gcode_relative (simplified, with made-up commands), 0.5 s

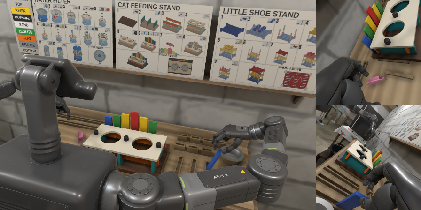R 497 -411 929, 2 43 -90, 2 90 43, 24, tips 15 27 125, 24 66 125, 6 66 125, -10 40 66, -21 39 59. L 460 312 949, 0 0 -100, -70 72 0, 41, tips 15 -8 124, 14 -85 125, 6 -43 74, -10 -40 66, -21 -39 60. Base. Camera -284 -342 1510, 86 22 -47, 26 -96 3

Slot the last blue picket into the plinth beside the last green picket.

T1 G91 G1 X-1.2 Y-0.7 Z-2.5 A0.0 B0.0 C0.0 S24.2
